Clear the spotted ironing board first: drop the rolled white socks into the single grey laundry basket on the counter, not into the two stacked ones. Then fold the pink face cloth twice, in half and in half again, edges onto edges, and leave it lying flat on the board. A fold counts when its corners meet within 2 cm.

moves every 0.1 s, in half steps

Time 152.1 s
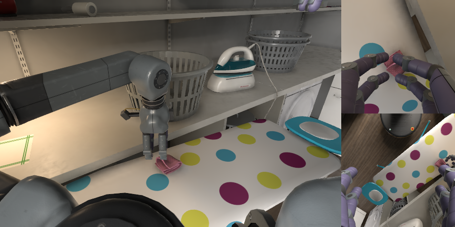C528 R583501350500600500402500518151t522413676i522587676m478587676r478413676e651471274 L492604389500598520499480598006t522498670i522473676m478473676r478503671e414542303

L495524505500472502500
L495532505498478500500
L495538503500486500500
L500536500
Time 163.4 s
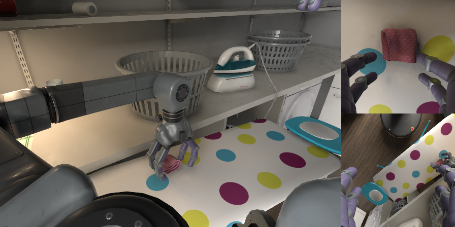C528 R583501350500600500402500518151t522413676i522587676m478587676r478413676e651471274 L505618384501600500583499555076t522545676i522450676m478448676r478552676e422543318

L498486500
L500484500
L500484500
L500490500
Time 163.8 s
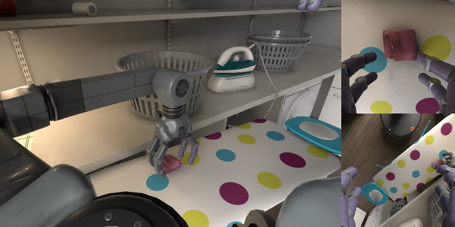C528 R583501350500600500402500518151t522413676i522587676m478587676r478413676e651471274 L505615384501600500583499555076t522545676i522450676m478448676r478552676e422543318

hold
hold
Li500510500
hold
Li500510500
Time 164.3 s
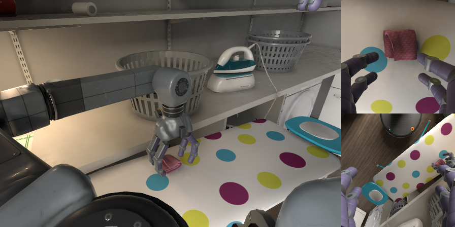C528 R583501350500600500402500518151t522413676i522587676m478587676r478413676e651471274 L505614384501600500583499555072t522545676i522454676m478448676r478552676e422543318

Li500509500
Li500509500
Li500509500
hold
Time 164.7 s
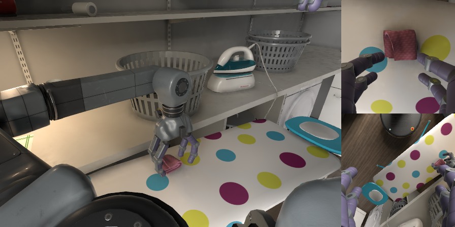C528 R583501350500600500402500518151t522413676i522587676m478587676r478413676e651471274 L505614384501600500583500555060t522545676i522466676m478448676r478552676e422543318

Li500503500
hold
hold
L502502502500490502500
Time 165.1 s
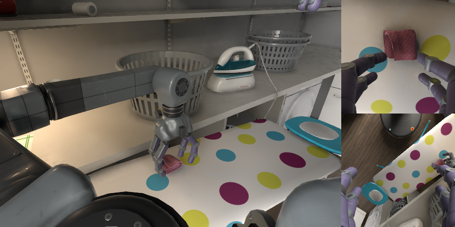C528 R583501350500600500402500518151t522413676i522587676m478587676r478413676e651471274 L505614384500600500583500556057t522545676i522469676m478448676r478552676e422543318

L503504505500480502500
L503506505500478500500
L503508505500480498500
L502510502500488500500
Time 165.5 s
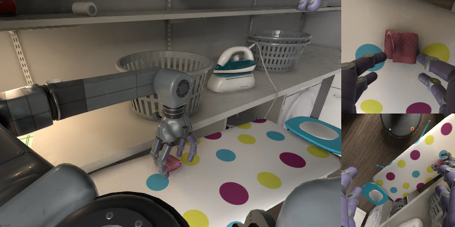C528 R583501350500600500402500518151t522413676i522587676m478587676r478413676e651471274 L505616385500600500573500568057t522545676i522469676m478448676r478552676e423543319

L502514500
L502516498
L500516500
L500516500
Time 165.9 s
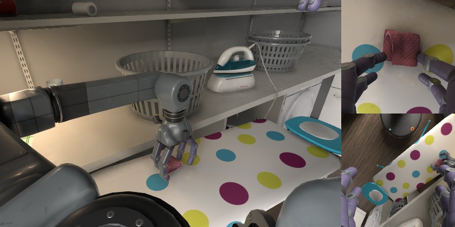C528 R584501350500600500402500518151t522413676i522587676m478587676r478413676e651471274 L505619385500600500573500569057t522545676i522469676m478448676r478552676e423544320

L500514500
L500508500
hold
hold
Li500491500
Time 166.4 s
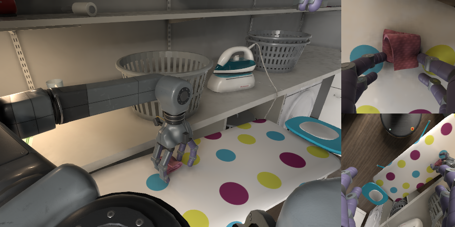C528 R583501350500600500402500518151t522413676i522587676m478587676r478413676e651471274 L506621385500600500573500569057t522545676i522469676m478448676r478552676e423544320

hold
Li500491500
Li500493500
hold
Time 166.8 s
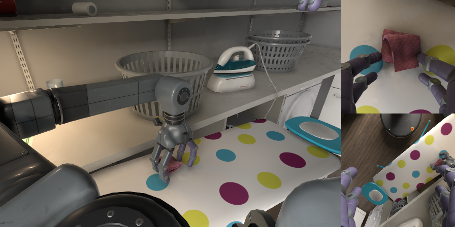C528 R583501350500600500402500518151t522413676i522587676m478587676r478413676e651471274 L506621385500600500573500569066t522545676i522459676m478448676r478552676e423544320

hold
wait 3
L500498500
L500494500
L498492500
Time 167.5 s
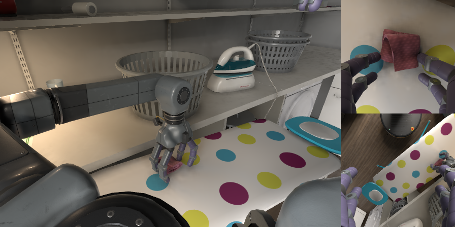C528 R583501350500600500402500518151t522413676i522587676m478587676r478413676e651471274 L505621385500600500573500569068t522545676i522457676m478448676r478552676e423544320

L498490498
L498490498
L498490498
L498492498
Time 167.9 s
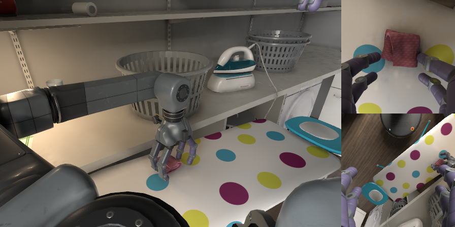C528 R583501350500600500402500518151t522413676i522587676m478587676r478413676e651471274 L505618385500600500573500569068t522545676i522457676m478448676r478552676e423544319

L497494497
L493496494
L493498494
L493500494
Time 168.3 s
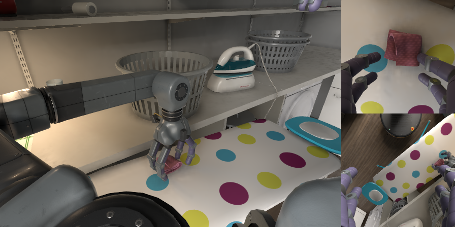C528 R583501350500600500402500518151t522413676i522587676m478587676r478413676e651471274 L504617384500600500573500569068t522545676i522457676m478448676r478552676e422544318

L493500494
L493500494
L495500495
hold
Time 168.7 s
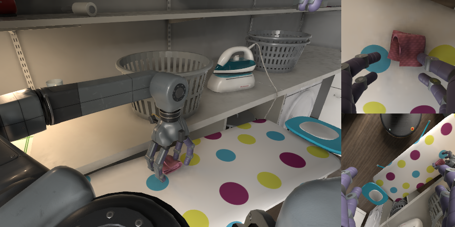C528 R583501350500600500402500518151t522413676i522587676m478587676r478413676e651471274 L502618383500600500573500569068t522545676i522457676m478448676r478552676e421544316

hold
hold
L498490500
L497480497
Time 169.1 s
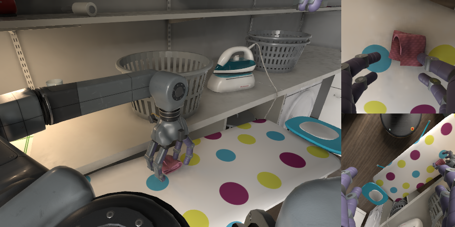C528 R583501350500600500402500518151t522413676i522587676m478587676r478413676e651471274 L502616383500600500573500569068t522545676i522457676m478448676r478552676e421544316

L497476497
L495478503
L489482520500504500500e503488503
L483486537500506500500
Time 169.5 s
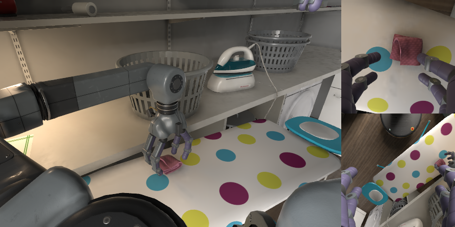C528 R583501350500600500402500518151t522413676i522587676m478587676r478413676e651471274 L500612385500600500574500567068t522545676i522457676m478448676r478552676e420542315

L478490551500508500500
L477492556500510500500
L479494557500510500500
L481494547502508500500
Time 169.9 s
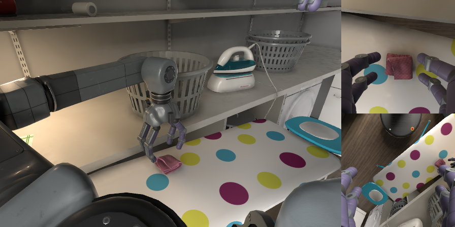C528 R583501350500600500402500518151t522413676i522587676m478587676r478413676e651471274 L495610397500600499578500562068t522545676i522457676m478448676r478552676e423542319

L490496526
hold
hold
L500500500500500500500
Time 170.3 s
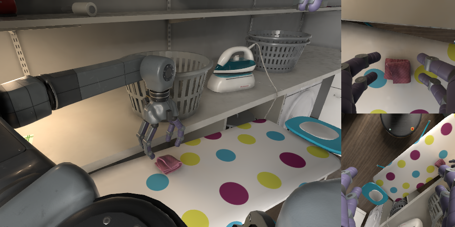C528 R583501350500600500402500518151t522413676i522587676m478587676r478413676e651471274 L495610399500600500579500561068t522545676i522457676m478448676r478552676e424542320

hold
hold
Lm500511500r500489500
Lr500492501
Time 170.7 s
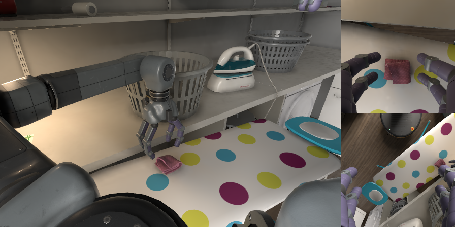C528 R583501350500600500402500518151t522413676i522587676m478587676r478413676e651471274 L494610400500600500579500561068t522545676i522457676m478452676r478548676e424542321

Lm500510500r500495502
Lr500495502
Lr500494502
Lr500493501
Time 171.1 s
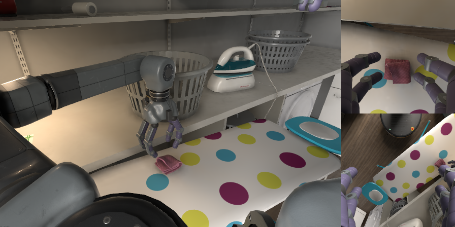C528 R583501350500600500402500518151t522413676i522587676m478587676r478413676e651471274 L494610400500600500579500561068t522545676i522457676m478459676r478542678e424542321

Lr500492501
Lr500491500
Lr500491500
Lr500491499
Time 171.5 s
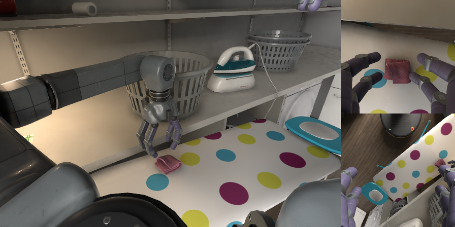C528 R583501350500600500402500518151t522413676i522587676m478587676r478413676e651471274 L494610400500600500579500561068t522545676i522457676m478459676r478532679e424542321

Lr500491499
Lr500491499
L500500498502500500500r500497500
L496502491507500506500r500497500
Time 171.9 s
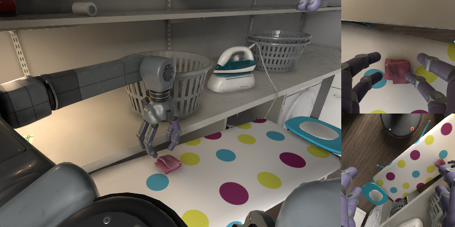C528 R583501350500600500402500518151t522413676i522587676m478587676r478413676e651471274 L494610399499600501579500561068t522545676i522457676m478459676r478524678e424542320

L493506486512500509500r500497500
L489510483514500511500
L491510484514500511500r500497500
L494512488508500508500r500496499
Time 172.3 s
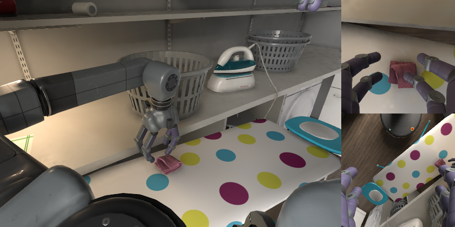C528 R583501350500600500402500518151t522413676i522587676m478587676r478413676e651471274 L492612396492599511579500561068t522545676i522457676m478459676r478521678e421542316

L497514495503500503500
L498516500502500500500r500496499
L500516498
L500516498r500497500
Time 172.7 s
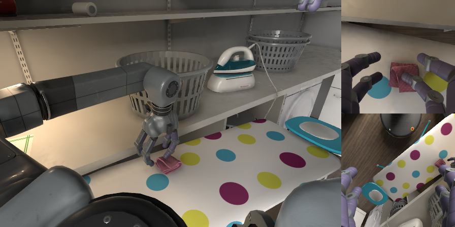C528 R583501350500600500402500518151t522413676i522587676m478587676r478413676e651471274 L492616396491599512579500561068t522545676i522457676m478459676r478517677e420543316

L500516500r500497500
Lr500497500
Lr500496499
hold
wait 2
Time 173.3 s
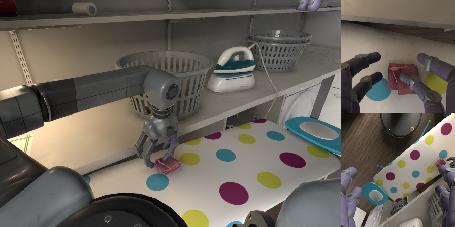C528 R583501350500600500402500518151t522413676i522587676m478587676r478413676e651471274 L492617396491599512579500561068t522545676i522457676m478459676r478513676e421543316

L502488500
L504478501
L512482509
L519494515
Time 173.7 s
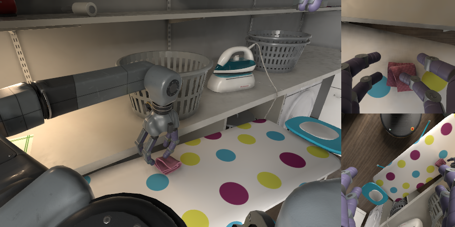C528 R583501350500600500402500518151t522413676i522587676m478587676r478413676e651471274 L493614397491599513579499561068t522545676i522457676m478459676r478512676e421542317

L517508514
L510516508
L503518503
L500516500
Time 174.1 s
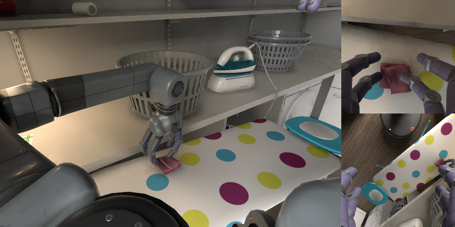C528 R584501350500600500402500518151t522413676i522587676m478587676r478413676e651471274 L496617399491599512579500561068t522545676i522457676m478459676r478512676e423543320

L498510498
hold
hold
hold
L500500500m500504500
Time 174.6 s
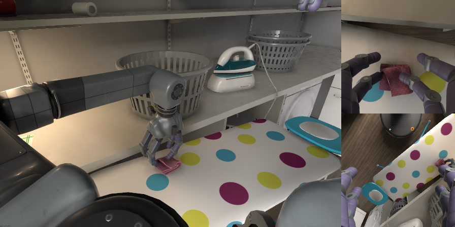C528 R583501350500600500402500518151t522413676i522587676m478587676r478413676e651471274 L495618399491599512579500561068t522545676i522457676m478459676r478512676e423543320

Lm500502501
Lm500502501
Lm500502501
Lm500503500
Lm500504500
Lm500504500
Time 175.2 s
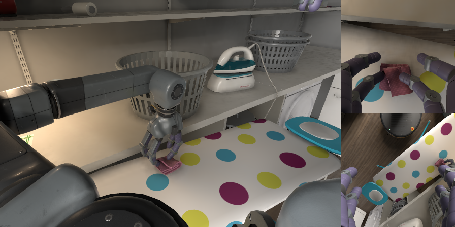C528 R583501350500600500402500518151t522413676i522587676m478587676r478413676e651471274 L495618399491599512579500561068t522545676i522457676m478463677r478512676e423543320

hold
Lm500503500
Lm500504500
hold
Lm500504500
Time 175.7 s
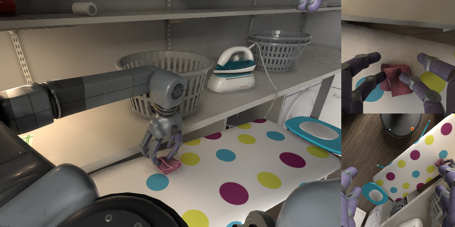C528 R583501350500600500402500518151t522413676i522587676m478587676r478413676e651471274 L496618399491599512579500561068t522545676i522457676m478467677r478512676e423543320

Lm500504500
hold
Lm500504500
Lm500504499
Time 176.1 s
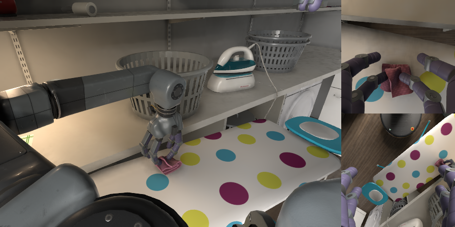C528 R583501350500600500402500518151t522413676i522587676m478587676r478413676e651471274 L496618399491599512579500561068t522545676i522457676m478471677r478512676e423543320

Lm500502501
Lm500505499
Lm500505499
hold
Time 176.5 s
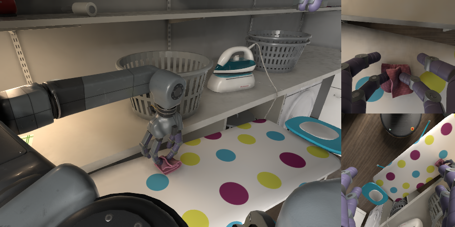C528 R583501350500600500402500518151t522413676i522587676m478587676r478413676e651471274 L496618399491599512579500561068t522545676i522457676m478476677r478512676e423543320

Lm500505499
Lm500505499
hold
Lm500505499
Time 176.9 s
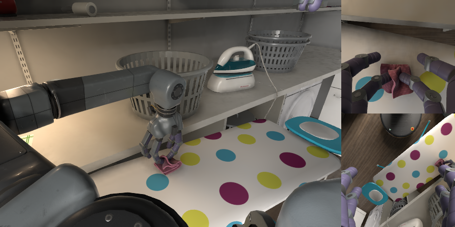C528 R583501350500600500402500518151t522413676i522587676m478587676r478413676e651471274 L496618399491599512579500561068t522545676i522457676m478481676r478512676e423543320

Lm500505498
hold
Lm500505498
hold
Lm500504499
Lm500504499
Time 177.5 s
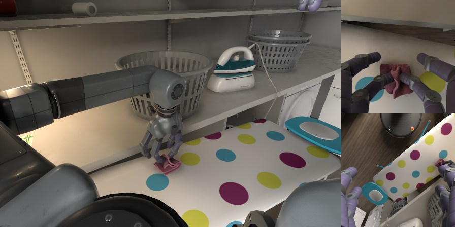C528 R583501350500600500402500518151t522413676i522587676m478587676r478413676e651471274 L495618399491599512579500561068t522545676i522457676m478486674r478512676e423543320

hold
Lm500504499
hold
Lm500504498
Lm500504498
hold
Lm500504499
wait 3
L505486503m500504498
L510474508
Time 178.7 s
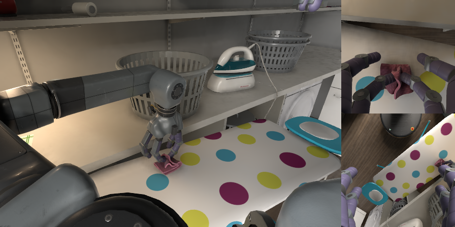C528 R583501350500600500402500518151t522413676i522587676m478587676r478413676e651471274 L496617399491599512579500561068t522545676i522457676m478489674r478513676e423543320

L517472514e511484515
L523476517
L528482521m500504499
L532490523
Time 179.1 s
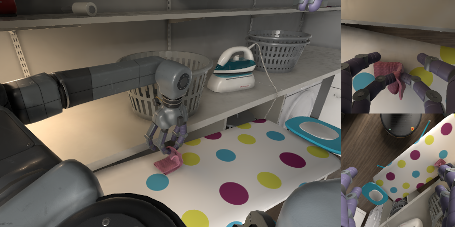C528 R583501350500600500402500518151t522413676i522587676m478587676r478413676e651471274 L500612402491599512579500561068t522545676i522457676m478489673r478514676e427540325

L532500523
L528506523m500504498
L518504512m500504498
hold
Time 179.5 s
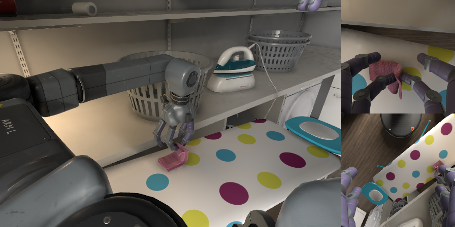C528 R584501350500600500402500518151t522413676i522587676m478587676r478413676e651471274 L506612407491599512579500561068t522545676i522457676m478490673r478514677e432540330

hold
L498500500
L502502502
L514510509
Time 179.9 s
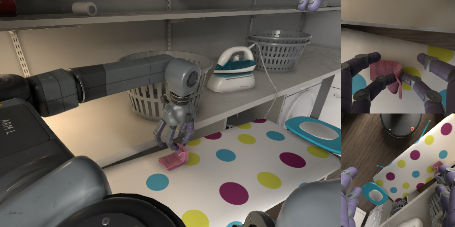C528 R583501350500600500402500518151t522413676i522587676m478587676r478413676e651471274 L506612407491599512579500561068t522545676i522457676m478490673r478514677e432540330

L528516514
L533518518
L531518517
L528518514
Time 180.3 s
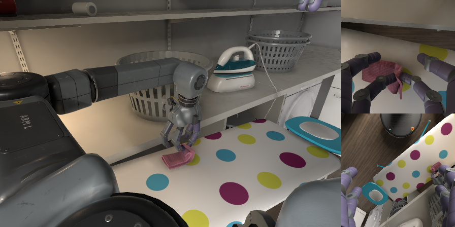C528 R584501350500600500402500518151t522413676i522587676m478587676r478413676e651471274 L513616411491599512579500561068t522545676i522457676m478490673r478514677e437541336

L526518514
L522514513
L518510510
L511504505
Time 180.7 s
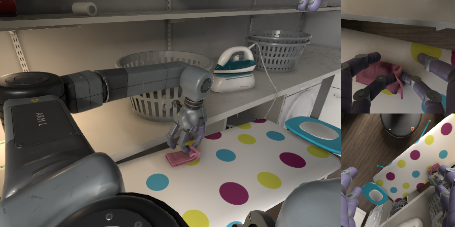C528 R583501350500600500402500518151t522413676i522587676m478587676r478413676e651471274 L517619414491599512579500561068t522545676i522457676m478490673r478514677e442542339

hold
hold
hold
Lm500501501r500502500
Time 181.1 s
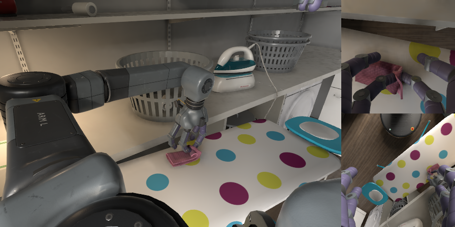C528 R583501350500600500402500518151t522413676i522587676m478587676r478413676e651471274 L518619414491599512579500561068t522545676i522457676m478490673r478514677e442542340

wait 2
L500500500m500500501r500502500
Lm500499501
Lr500502500
Lm500499501r500502500
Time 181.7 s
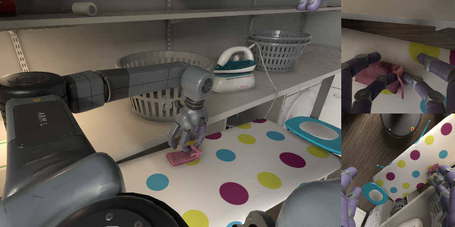C528 R583501350500600500402500518151t522413676i522587676m478587676r478413676e651471274 L518619414491599512579500561068t522545676i522457676m478490674r478519677e442542340

hold
Lm500499501r500502500
Lm500498501
Lr500502500
hold
Lr500510499
L502494502
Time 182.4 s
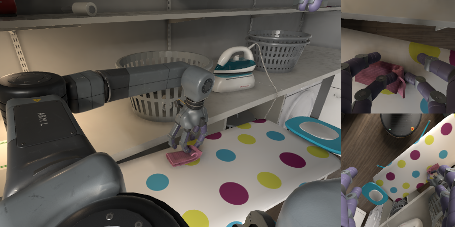C528 R583501350500600500402500518151t522413676i522587676m478587676r478413676e651471274 L518619414491599512579500561068t522545676i522457676m478490675r478525677e442542340

L502490502r500510499
L503486503r500512500
L505486503r500513500
L507484506r500512500
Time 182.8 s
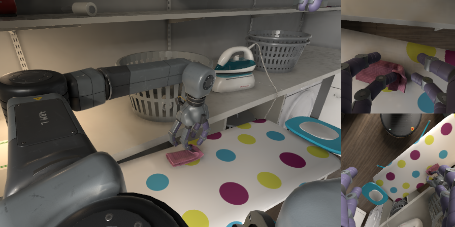C528 R583501350500600500402500518151t522413676i522587676m478587676r478413676e651471274 L519617414491599512579499561068t522545676i522457676m478489676r478537676e443541340

L509482506
L513480507
L513478505
L514472503
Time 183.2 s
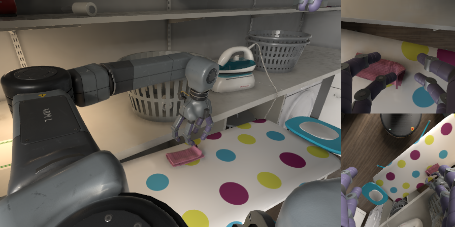C528 R583501350500600500402500518151t522413676i522587676m478587676r478413676e651471274 L521612416491599512579500561068t522545676i522457676m478489676r478544676e445540342

L513464499
L508454490
L504448482
L500448480
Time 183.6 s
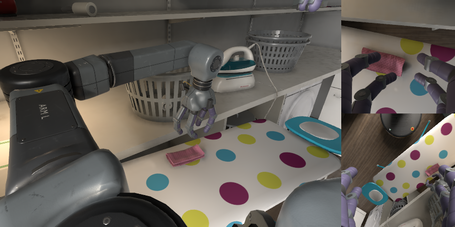C528 R584501350500600500402500518151t522413676i522587676m478587676r478413676e651471274 L523603414491599513579499561068t522545676i522457676m478489676r478544676e445537341

L500456480e493478492
L499474487e495486495
hold
hold
